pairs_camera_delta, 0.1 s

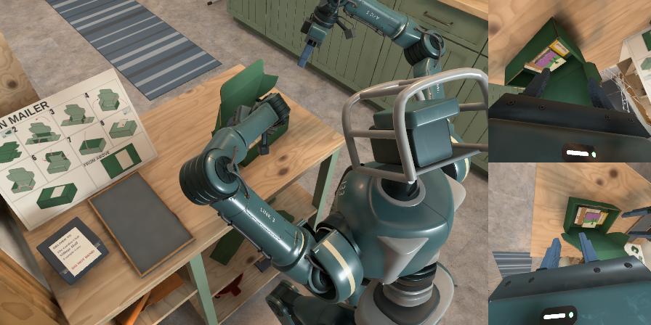R 176 -308 1104, -33 66 68, -27 62 -73, 36. L -2 -98 1064, -35 13 93, -92 -21 -32, 73. Base. Camera 1761, -2 -63 -77

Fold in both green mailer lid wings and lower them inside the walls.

R: position x=-6 y=-9 z=+22 rotation rx=+4.3 ry=-15.4 rz=-9.5 | L: position x=-3 y=-2 z=+15 rotation rx=-13.7 ry=+3.9 rz=+10.7 | base forward=+0 left=+0 turn_left=+0.0
